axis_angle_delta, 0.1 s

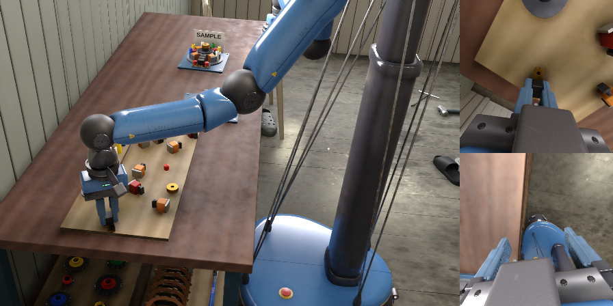R 178 -493 108, 0 0 -100, -94 -33 0, 94. L 555 445 31, -1 1 -100, -89 -46 0, 17. Base. Camera 247 1275 783, 4 -83 -55, -100 -8 5

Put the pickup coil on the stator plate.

right position: 0.0 0.0 0.0
left position: -0.3 -0.7 1.7; rotation: -0.05 -0.74 -0.67 0.4; gripper: 0.0
